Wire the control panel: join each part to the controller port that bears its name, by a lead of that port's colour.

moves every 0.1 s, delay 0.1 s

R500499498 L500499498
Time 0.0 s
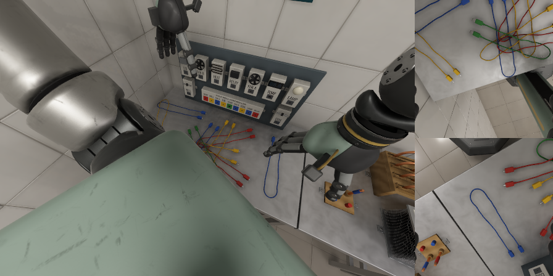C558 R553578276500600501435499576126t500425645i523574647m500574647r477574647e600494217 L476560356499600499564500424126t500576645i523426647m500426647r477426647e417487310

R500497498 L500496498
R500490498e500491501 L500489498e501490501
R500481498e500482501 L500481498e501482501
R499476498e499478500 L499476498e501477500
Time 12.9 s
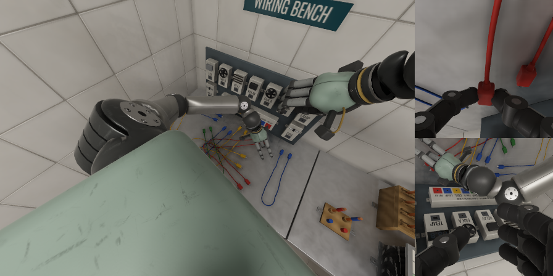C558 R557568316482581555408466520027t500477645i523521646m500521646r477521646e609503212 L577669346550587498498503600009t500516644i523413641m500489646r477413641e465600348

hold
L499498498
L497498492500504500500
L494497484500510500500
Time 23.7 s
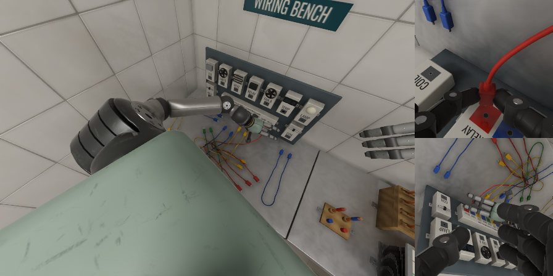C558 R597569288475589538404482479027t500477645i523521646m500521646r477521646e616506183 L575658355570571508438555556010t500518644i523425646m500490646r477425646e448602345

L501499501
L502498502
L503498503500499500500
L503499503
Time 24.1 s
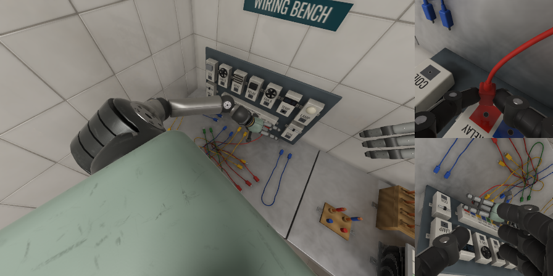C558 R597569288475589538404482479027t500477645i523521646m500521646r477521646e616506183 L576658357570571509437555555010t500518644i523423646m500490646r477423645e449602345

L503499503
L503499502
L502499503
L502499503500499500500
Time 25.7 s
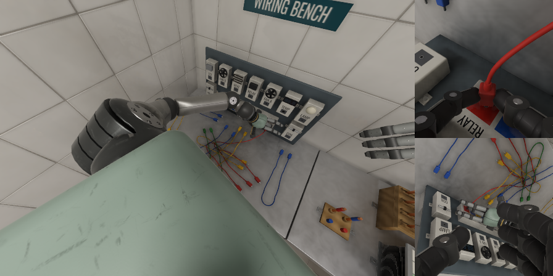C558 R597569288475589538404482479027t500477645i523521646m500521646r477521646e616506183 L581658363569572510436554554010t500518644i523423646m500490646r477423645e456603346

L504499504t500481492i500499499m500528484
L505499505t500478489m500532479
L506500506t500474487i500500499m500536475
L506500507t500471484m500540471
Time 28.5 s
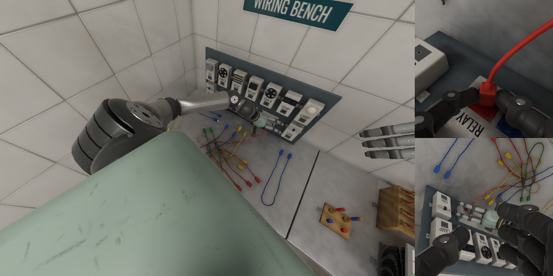C558 R597569288475589538404482479027t500477645i523521646m500521646r477521646e616506183 L581657365569572510436554554014t500520644i523422645m500488646r477422645e456603346

L482485484t500507500i500484492m500489500r500486492
L481485473503499503500t500506501i500484490m500491501r500483490
L504493462507497510500t500503501i500485490m500495501r500484489
L531503455511496516500t500500501i500489492r500488491
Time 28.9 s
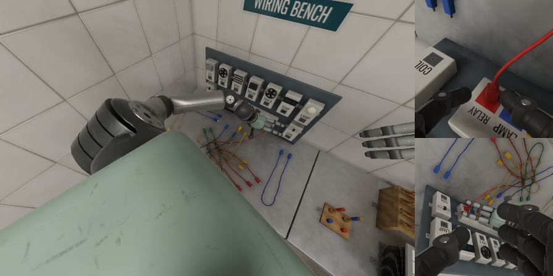C558 R597569288475589538404483479027t500477645i523521646m500521646r477521646e617506183 L578653355564575515431547556029t500526645i523406636m500479646r477405635e456602346

L547512455513495519500t500498500i500492494
L548520458513495519500t500497500i500495496r500495495
L541522463511496517500
L531521470509497514500i500498498r500495495
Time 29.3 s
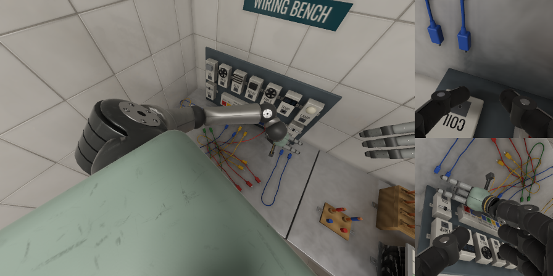C558 R597569288475589538404482479027t500477645i523521646m500521646r477521646e615506184 L595660338541585533419517557027t500524645i523399631m500479647r477403634e491608336

L521517478507498510500
L513513484505499506500
L506507493502499503500
hold
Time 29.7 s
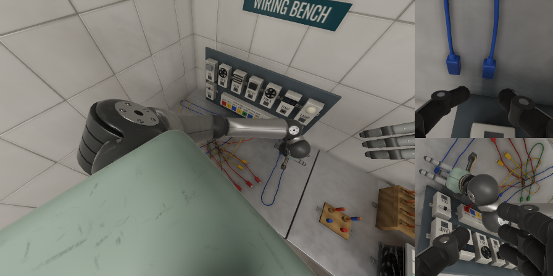C558 R597569288475589538404482479027t500477645i523521646m500521646r477521646e615506184 L603666332531586541417503555026t500523645i523399631m500479647r477402634e506608328

L499499500500500500500
hold
L499500500
L500505504
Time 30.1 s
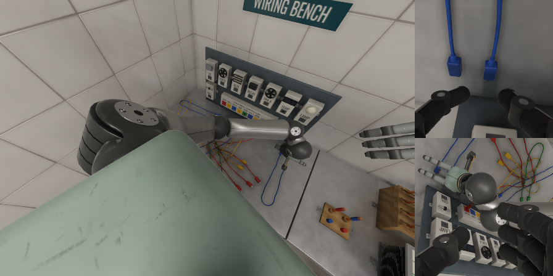C558 R597569288475589538404482479027t500477645i523521646m500521646r477521646e615506183 L603666331531586541417503555026t500523645i523399631m500479647r477402634e506608327

L501511507
L501516509499501500500
L501518508
L500517505
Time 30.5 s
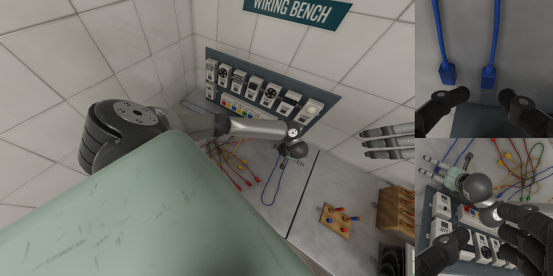C558 R597569288475589538404482479027t500477645i523521646m500521646r477521646e615506183 L604673335530587540417503556026t500523645i523399631m500479647r477402634e506606330

L499513502t500499500i500498498m500502500
L499507500t500496500m500505500
hold
L498503499t500496500m500505500
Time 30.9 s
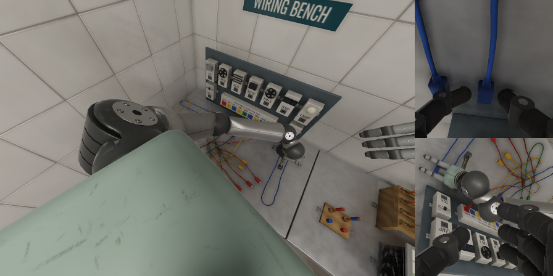C558 R597569288475589538404482479027t500477645i523521646m500521646r477521646e616506184 L604677336531586540417503556022t500522645i523400631m500482647r477402634e506606330

Lt500496500m500505500
Lt500496500m500505500
Lt500496500m500505500
L500502498t500496500m500505500
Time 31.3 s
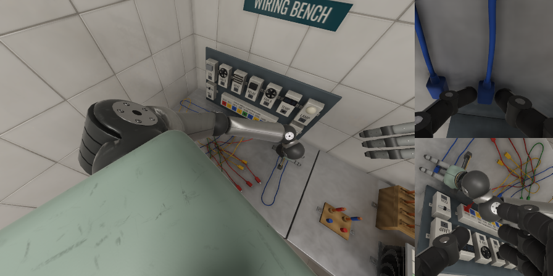C558 R597569288475589538404482479027t500477645i523521646m500521646r477521646e616506184 L604677336530586540417503556015t500520645i523400631m500487647r477402634e506606330

L499501498t500495500m500505500
L498499497t500493498i500498498m500511496r500496496
L496497494t500480491i500501501m500530482r500498498
L491496487t500469482i500504503m500544465r500501501
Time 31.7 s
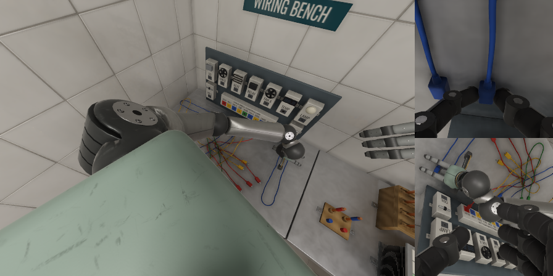C558 R597569288475589538404482479027t500477645i523521646m500521646r477521646e615506183 L603677334530587540417503556010t500518645i523400632m500489647r477403634e505606330

L486494480t500473485i500507505m500539472r500504503
L482493476t500479490i500508506m500531481r500507505
L480492473t500486494i500507505m500523488r500507505e492513491
L482489474i500507504r500506504
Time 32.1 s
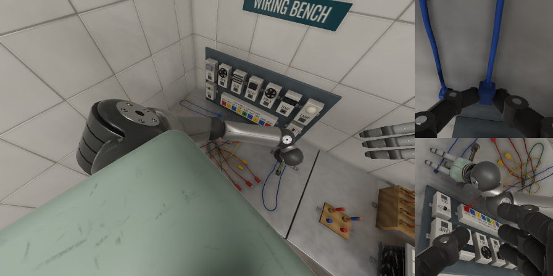C558 R597569288475589538404482479027t500477645i523521646m500521646r477521646e616506183 L597674325531586540417504556009t500517644i523408638m500490646r477409639e501612327

L487486480t500482492i500507504m500529483r500505503
L492490489t500478490i500507504m500533479r500503502
Lt500475487i500507504m500537474r500502501
Li500507504m500536475r500503501
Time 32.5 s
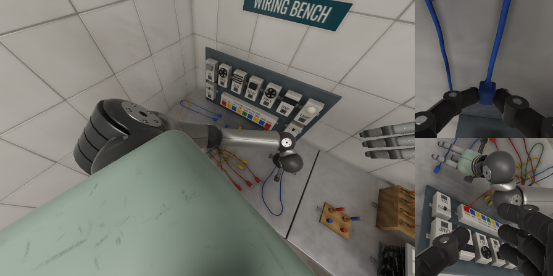C558 R597569288475589538404482479027t500477645i523521646m500521646r477521646e615506184 L593670319531586540417504556009t500517644i523416642m500490646r477413641e499617322

Lt500481492i500507503m500529483r500503502
Lt500486494m500523488r500504502
Lr500504502
L498499501r500501500
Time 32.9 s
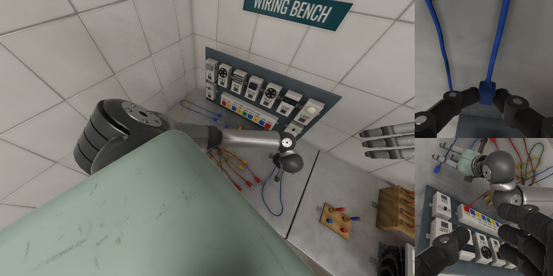C558 R597569288475589538404482479027t500477645i523521646m500521646r477521646e615506184 L593670319531586540417504556010t500517644i523423645m500490646r477418644e499617322

L497499501r500501500
hold
Lt500485494r500502501
Lr500503501
hold
L497497503499500499500
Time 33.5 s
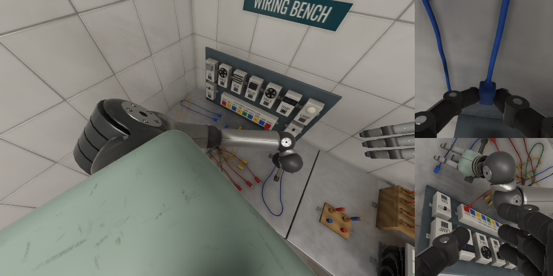C558 R597569288475589538404482479027t500477645i523521646m500521646r477521646e615506184 L593670320531586540417504556010t500517644i523423645m500490646r477421645e499617322

L493492508497501495500
L488487515494501491500
L483482523491502487500
L478479529488502482500r500501500
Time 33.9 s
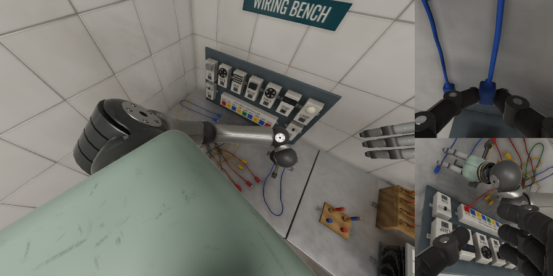C558 R597569288475589538404482479027t500477645i523521646m500521646r477521646e615506184 L590667323537586535418512556010t500517644i523423645m500490646r477422645e492615328

L473476536486503478500t500481492i500499500m500528484e416481535
L470477539484503476500t500478489m500533479e411480522
L469480542483503474500t500475487m500537475
L470487543483503474500t500472484m500540470
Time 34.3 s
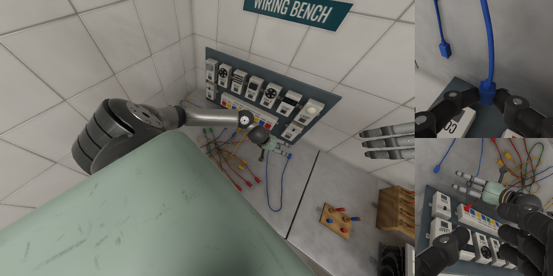C558 R597569288475589538404482479027t500477645i523521646m500521646r477521646e616506183 L581659337562577517429546553009t500517644i523422645m500490646r477423645e459608342

L471495542483503475500t500469482m500544465
L474502541484503477500t500468481m500545463
L481507539486502480500
L490509532490501486500t500469482
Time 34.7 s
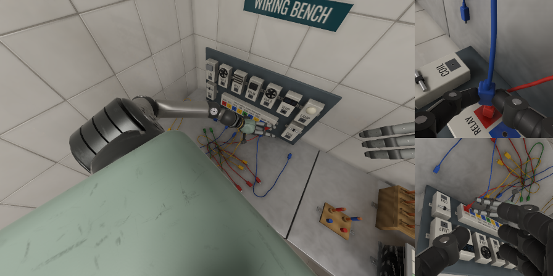C558 R597569288475589538404482479027t500477645i523521646m500521646r477521646e616507184 L569656356588548495457582536008t500516643i523422645m500490646r477423645e434599342

L499508522495500493500t500473485i500502500m500541469r500501501
L504505513498500497500t500478489i500504501m500535477r500504502
L503502504t500484493i500505502m500528484r500505502
Lt500487495i500502501m500524488r500503501
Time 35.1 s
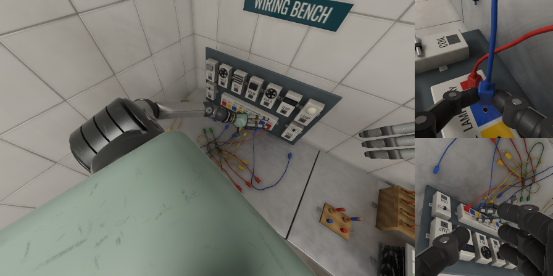C558 R597569288475589538404482479027t500477645i523521646m500521646r477521646e616506183 L568659365592538491466589530009t500516643i523425646m500490646r477424646e437602341

Li500499500m500524487r500499500
hold
Lt500485494i500497499r500497499
hold
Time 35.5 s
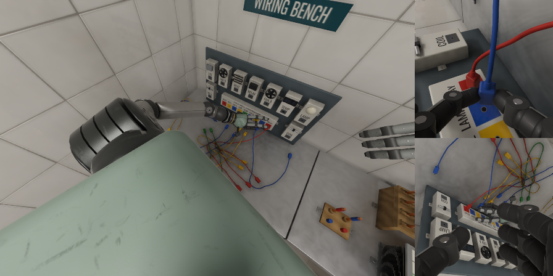C558 R597569288475589538404482479027t500477645i523521646m500521646r477521646e616506183 L568659365592538491466589530010t500517644i523424646m500490646r477424646e437602341

L501500498
hold
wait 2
L500498500
L501498501
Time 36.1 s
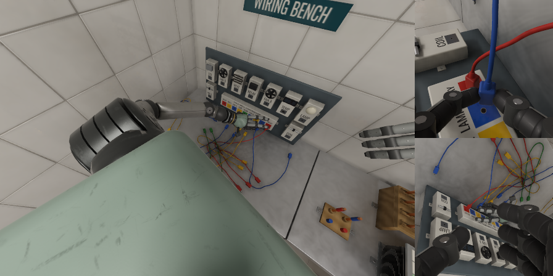C558 R597569288475589538404482479027t500477645i523521646m500521646r477521646e616506183 L568659365592538491466589530010t500517644i523423646m500490646r477424646e437602341

L503498502501500499500
L504499502
L503499503
L503499503501501500500
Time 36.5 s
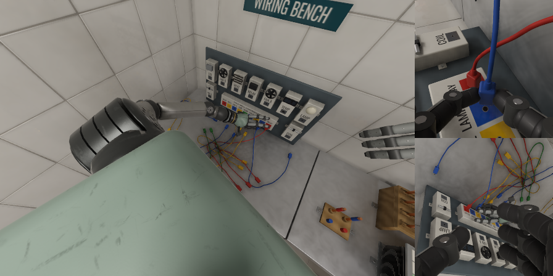C558 R597569288475589538404482479027t500477645i523521646m500521646r477521646e616506183 L570659366592538491467589531010t500517644i523423646m500490646r477424646e439602341

L503498503
L503498503
L503499502500500499500
L503499502
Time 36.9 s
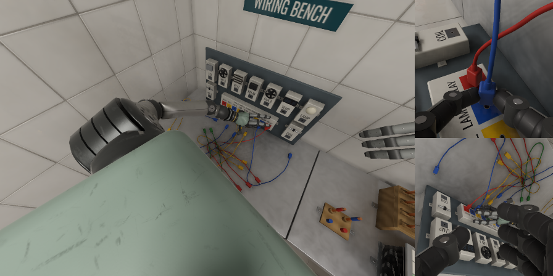C558 R597569288475589538404482479027t500477645i523521646m500521646r477521646e616506183 L571659368592538491467589532010t500517644i523423646m500490646r477424646e441603342

L503499503
L503499504
L503499503
L503498503t500483493m500526486r500499499
